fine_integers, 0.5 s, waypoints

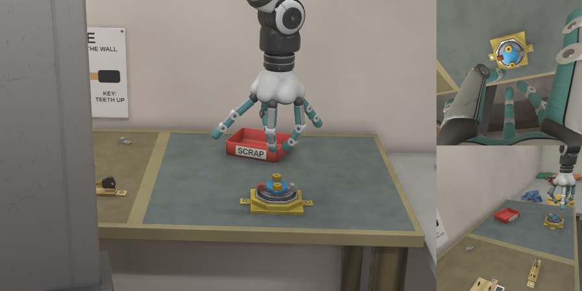R 201 -500 145, 0 1 -100, -99 -14 0, 30, tips 0 -23 146, 113 -36 129, 14 18 147, -13 19 147, -113 -36 129. Camera -1098 -96 647, 91 -20 -35, -21 -98 1
20079,-50046,14491,-23664,20561,51,2981,0,-2292,14642,11257,-3637,12919,1359,1849,14677,-1317,1867,14681,-11256,-3640,12919

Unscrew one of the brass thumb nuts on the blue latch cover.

19813,-50445,11178,-11711,29093,22,3019,0,-2283,14642,11255,-3667,12972,1396,1859,14670,-1339,1894,14670,-11255,-3669,12971
